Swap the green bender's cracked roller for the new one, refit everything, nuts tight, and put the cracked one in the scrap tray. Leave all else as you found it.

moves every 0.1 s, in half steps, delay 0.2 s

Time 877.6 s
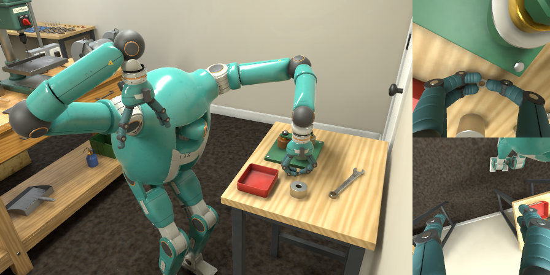C530 R451607446500600500568500573126t500425646i512574647m488574647e388585429 L571684494500600500600500493009t500516629i512492630m488488631e584608566

Lt500504500i500496500m500496500
Lt500505500i500495500m500495500
Lt500506501i500490501m500493500
Lt500502501
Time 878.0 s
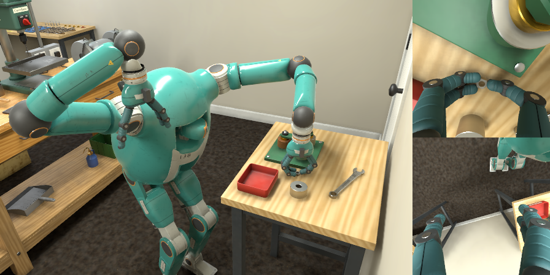C530 R451607446500600500568500573126t500425646i512574647m488574647e388585429 L571684494500600500600500493013t500518629i512490630m488487631e584608566

hold
Li500497500
Lt500499500
hold
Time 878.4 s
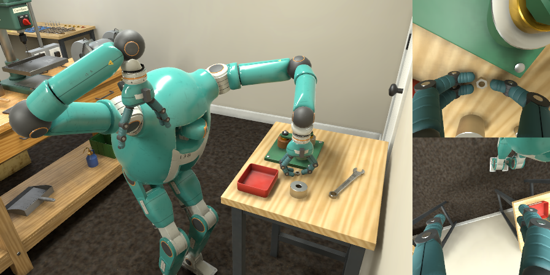C530 R451607446500600500568500573126t500425646i512574647m488574647e388585429 L571684494500600500600500493024t500522630i512481631m488480631e584608566

L500498500m500500499
L500490500
L500480500
L500474500
L498474500
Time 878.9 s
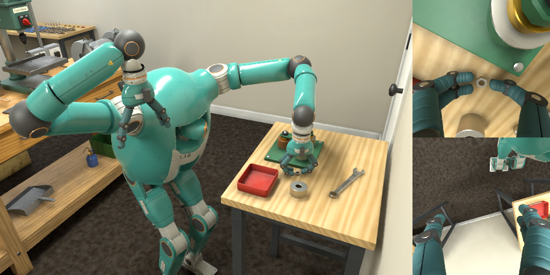C530 R451607446500600500568500573126t500425646i512574647m488574647e388585429 L571683494500600500600500493024t500521630i512480631m488480630e584608566

hold
L500496500
hold
hold
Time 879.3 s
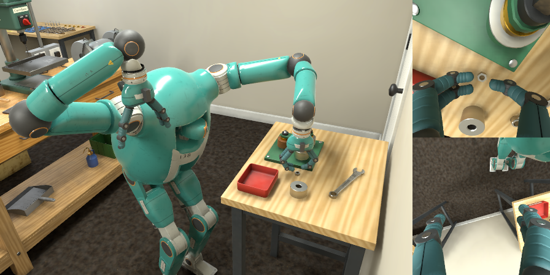C530 R451607446500600500568500573126t500425646i512574647m488574647e388585429 L571679494500600500600500493024t500521630i512480631m488480630e584606567

L500484500500504500500
L503466504500510500500
L504458509500528502500
L507456517500550502500
L511452524498568502500
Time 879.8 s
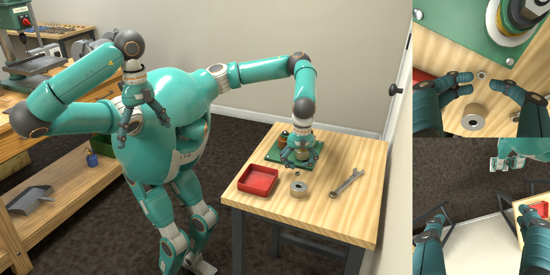C530 R451607446500600500568500573126t500425646i512574647m488574647e388585429 L571675494500600500599500489024t500521630i512480631m488480630e584604567

L514446530498582502500e499478537
L514448532500588500500e497480535
L514452532500592500500e496482533
L517470533500596502500
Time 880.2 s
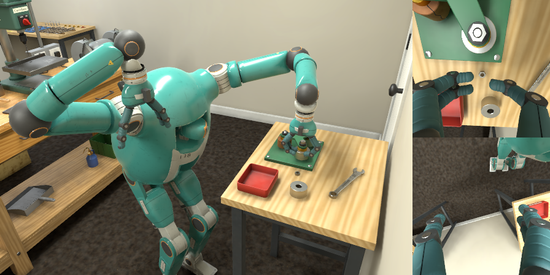C530 R451607446500600500568500573126t500425646i512574647m488574647e388584429 L573665499500600500583500445024t500521630i512480631m488480630e584601574

L519478533500598502500
L517494537500600502500
L517498535500600502500
L517500535500600500500e497502537
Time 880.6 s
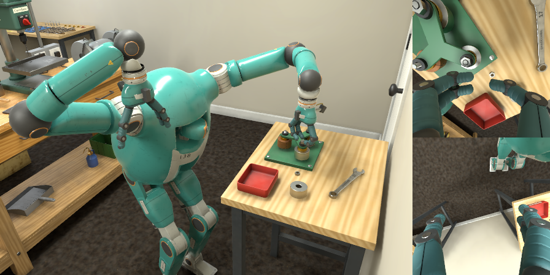C530 R451607446500600500568500573126t500425646i512574647m488574647e388585429 L577657506500600500527500404024t500521630i512480631m488480630e583599581

L517498535498602500500e495498536
L517498535498602502500e495502538
L517500535500600502500e495502536
L517500535500600502500
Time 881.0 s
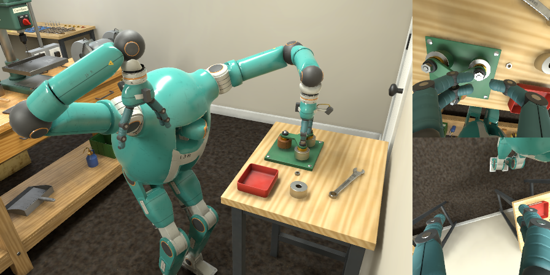C530 R451607446500600500568500573126t500425646i512574647m488574647e388585429 L581657514500600500454500411024t500521630i512480631m488480630e583600589

L517500535500602502500
L517498535498602500500
L517500535498600500500
L517500535500600502500
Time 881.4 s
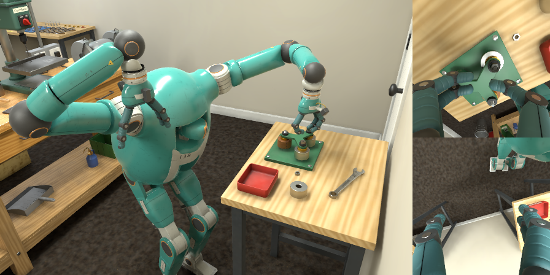C530 R451607446500600500568500573126t500425646i512574647m488574647e388585429 L584656522500600500406500467024t500521630i512480631m488480630e581601597

L517498535500602502500
L517498535498602502500e488496531
L515498534498600500500e486492531
L514500530500588500500
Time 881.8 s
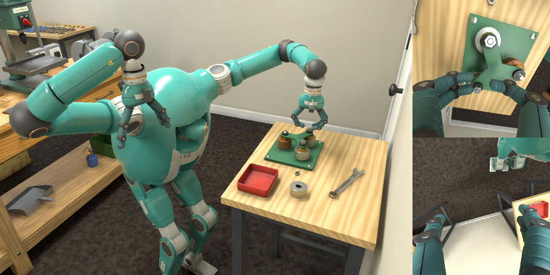C530 R451607446500600500568500573126t500425646i512574647m488574647e388585429 L588656530500600500409500541024t500521630i512480631m488480630e579602604

L511502524500572500500
L509508517500548500500
L504514509500528500500
L501510504
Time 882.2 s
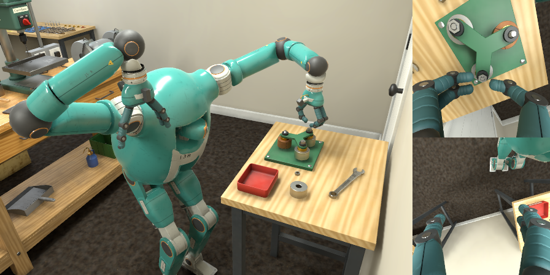C530 R451607446500600500568500573126t500425646i512574647m488574647e388585429 L591656536500600500452500588024t500521630i512480631m488480630e577601610

hold
L500500500500500500500
hold
L500504500
L502516500
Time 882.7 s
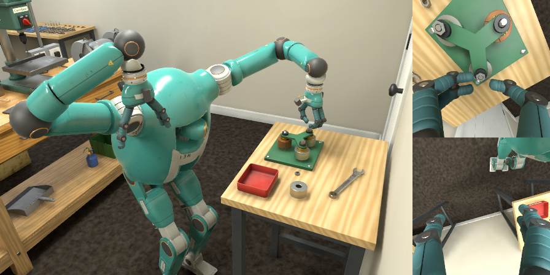C530 R451607446500600500568500573126t500425646i512574647m488574647e388585429 L592658538500600500464500593024t500521630i512480631m488480630e576601611

L502526498
L502526498
L502520500
hold
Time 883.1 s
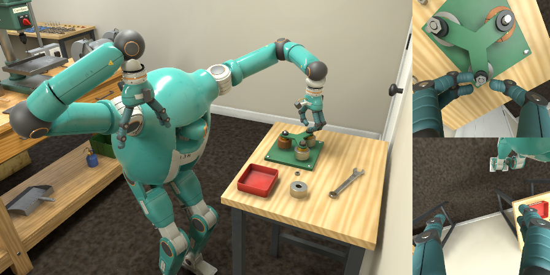C530 R451607446500600500568500573126t500425646i512574647m488574647e388585429 L592662537500600500463500593024t500521630i512480631m488480630e577602611

L500504500
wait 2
Lt500496500i500504500m500504500
Lt500495500i500505500m500505500
Lt500495500i500505500
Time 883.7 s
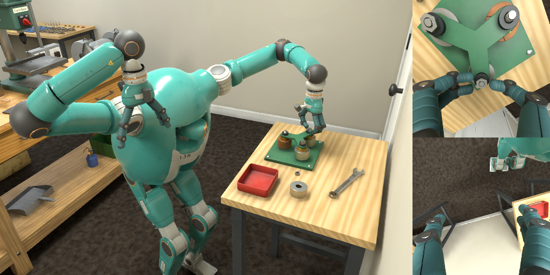C530 R451607446500600500568500573126t500425646i512574647m488574647e388585429 L592664537500600500463500593024t500521630i512480631m488480630e577603611

Lt500496500i500505500m500505500
Lt500502500i500505500m500505500
Li500505500m500505500
Li500505500m500505500
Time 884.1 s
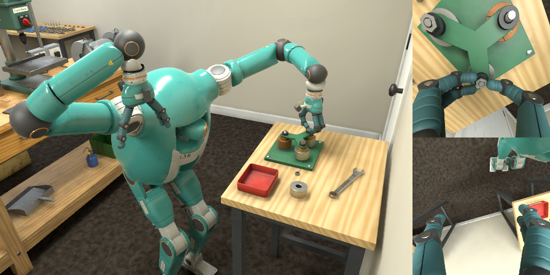C530 R451607446500600500568500573126t500425646i512574647m488574647e388585429 L592664537500600500463500593013t500517630i512486631m488486630e577603611

L500500500i500505500m500505500
Li500505500m500499500
Lt500498500i500501500m500501500
Lt500494498i500502498m500503498
Lt500491496i500505496m500506497
L500500502500492500500t500491496i500506496m500507496
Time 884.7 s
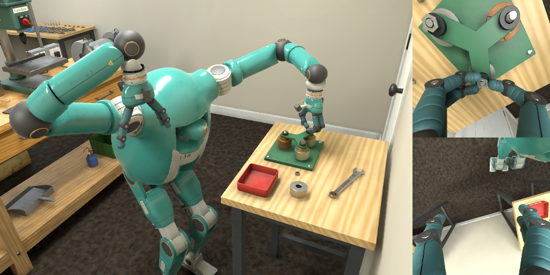C530 R451607446500600500568500573126t500425646i512574647m488574647e388585429 L592664537500600500463500593011t500519630i512492631m488489631e577603611

L500500500500450500500t500494497m500506497
L502500500502406500500t500494497m500507496
L502500500502386500500
L500500498502382498500m500508497e500494498
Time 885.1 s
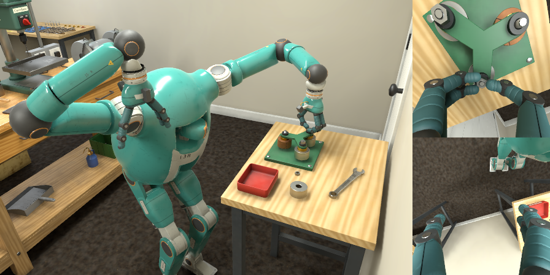C530 R451607446500600500568500573126t500425646i512574647m488574647e388585429 L592664537500600500441500581008t500516629i512491631m488489631e577603611

L500500498502382498500t500493496i500507496m500508496
L500500498500382498500t500492496i500508496m500509496
L500500498500380498500t500491496m500509495
L500500498500380500500
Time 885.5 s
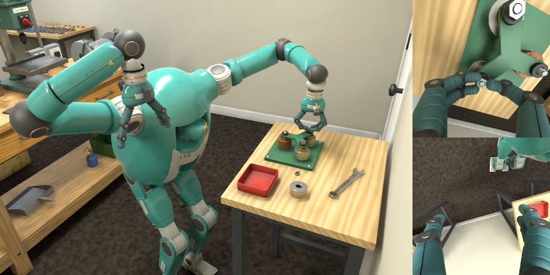C530 R451607446500600500568500573126t500425646i512574647m488574647e388585429 L593664537500600501400500506008t500516629i512492631m488490631e577602610

L499500496500382500500e500496498
L499500496502382498500
L499500496502382498500
L501500496500382498500
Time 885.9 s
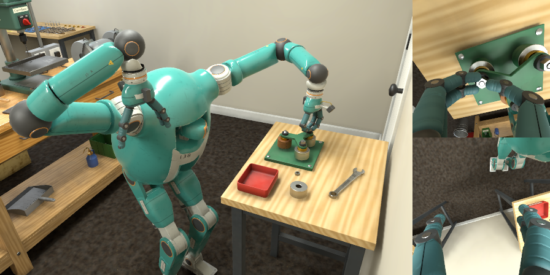C530 R451607447499600500568500573126t500425646i512574647m488574647e388585429 L593664538500600500432500426008t500515629i512492631m488489631e577602611

L501500496500380498500i500508495m500511494
L501500496500380498500e500496498
L501500496500382500500
L501500496500382500500
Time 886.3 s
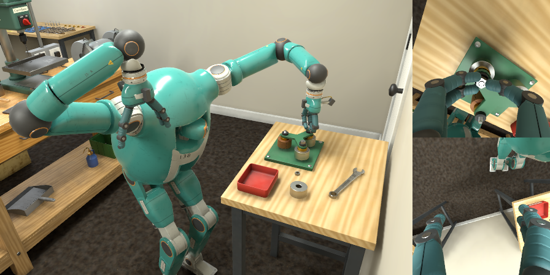C530 R451607447500600500568500573126t500425646i512574647m488574647e388585429 L592663538500600500515500401007t500515629i512492631m488489632e577602611

L503500495502380498500
L503500495502380498500e500494498
L503500495500382498500
L503500495500382498500
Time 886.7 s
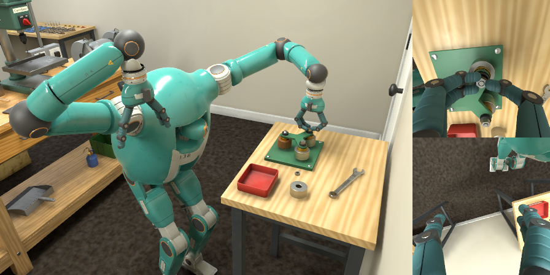C530 R451607447500600500568500573126t500425646i512574647m488574647e388585429 L592663538500600501586500449007t500515629i512492632m488489632e577601611

L503500495502380498500
L504502497502380498500
L504502497500382498500
L504500497500382498500e499494496
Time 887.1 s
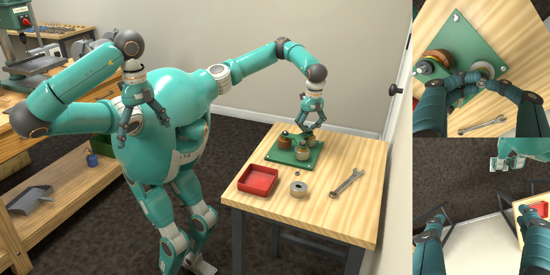C530 R451607447500600500568500573126t500425646i512574647m488574647e388585429 L592663538500600500594500535007t500515629i512492632m488489632e577601611

L504500497502380500500
L504502497502388500500
L504502497500430498500
L504502499500474498500
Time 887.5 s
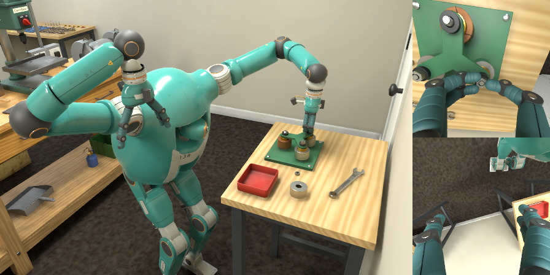C530 R451607446500600500568500573126t500425646i512574647m488574647e388585429 L592663537500600500533500595007t500515629i512492632m488489631e576600611

L504502499500496500500
hold
Lt500494497i500506496m500508495
L504502499500506500500t500498499i500502499m500503499
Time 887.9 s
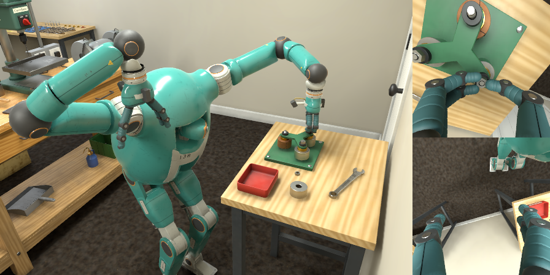C530 R451607446500600500568500573126t500425646i512574647m488574647e388585429 L592663537500600500512500599007t500515629i512492632m488490631e576600611

L504502499500516500500t500501500i500499500m500499500
L504502499500554500500t500502500i500498500m500498500
L504502499498596500500t500503500i500496500m500496500
L502502500498616502500t500504500i500496500m500495500
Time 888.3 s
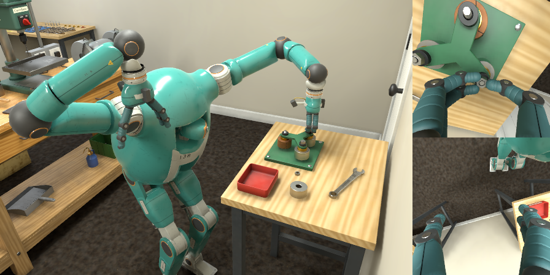C530 R451607446500600500568500573126t500425646i512574647m488574647e388585429 L592663537500600500522500598009t500516630i512491632m488489631e577600611

L502500500500620502500t500506501i500490499m500493500e500494498
L500500500500618500500t500503500i500491499
L500500500498618500500t500499500i500492498m500497499
L500502500498618502500i500498499
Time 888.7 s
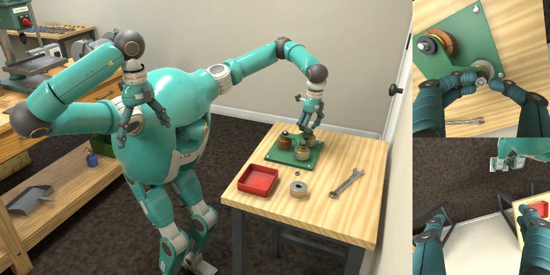C530 R451607446500600500568500573126t500425646i512574647m488574647e388585429 L593663537500600500588500548021t500522630i512484631m488483631e577600610

L502500500500618502500i500501500
L500500500500618500500
L500500500498618500500i500502500
L500500500498618502500
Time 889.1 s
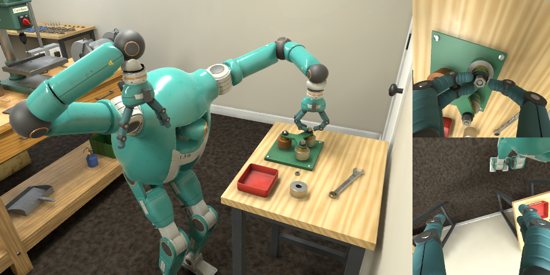C530 R451607446500600500568500573126t500425646i512574647m488574647e388585429 L593664537500600500593500463022t500520630i512480630m488482630e577601610

L500500500498618502500i500501500e500496498
L500500498498620500500
L500498498498620500500
L498502500500618502500
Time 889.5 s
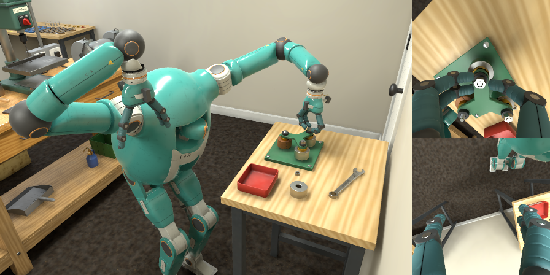C530 R451607446500600500568500573126t500425646i512574647m488574647e388585429 L593663537500600500530500405021t500520630i512481630m488482630e577601610

L500500500500618500500
L500500500498618500500
L500498500498618502500e498494500
L500500500498618502500
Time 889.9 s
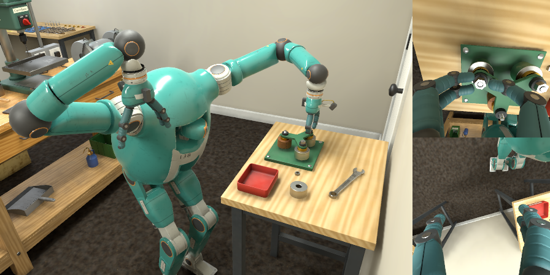C530 R451607446500600500568500573126t500425646i512574647m488574647e388585429 L593663537500600500445500417021t500520630i512481631m488482630e577602610

L500500500498618500500
L498502502500618500500
L500500500500618502500
L500500500498618502500
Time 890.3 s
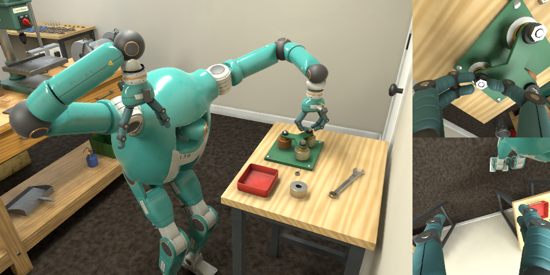C530 R451607446500600500568500573126t500425646i512574647m488574647e388585429 L592663537500600500401500490021t500520630i512481631m488482630e577602611

L500500500498618502500
L500500502498618500500e498496500
L500500500498610500500
L500498500500570500500
